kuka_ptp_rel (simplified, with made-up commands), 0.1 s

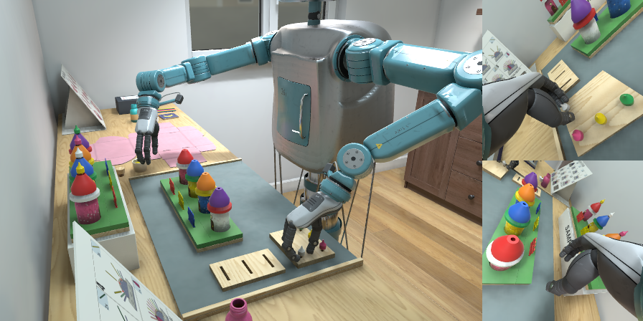R joints 81 23 -77 74 80 -56 -12, 589 -40 125, 0 -1 -100, 50 86 -1, 60, tips 15 9 124, 21 84 126, 4 84 125. L joints 81 99 -111 122 34 -28 57, 366 442 37, 0 0 -100, -100 0 0, 24, tips 15 -27 125, 22 -66 125, 4 -66 126. Torso joints 296. Base. Camera 753 1012 520, -37 -85 -37, -92 40 -1

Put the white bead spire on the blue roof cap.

R: GRIP(60.1)
L: GRIP(22.0)
L: SET_thumb({thumb_x -0.1, thumb_y -2.5, thumb_z 0.0})
L: SET_index({index_x 0.0, index_y 1.5, index_z 0.0})
L: SET_middle({middle_x 0.0, middle_y 2.0, middle_z 0.0})
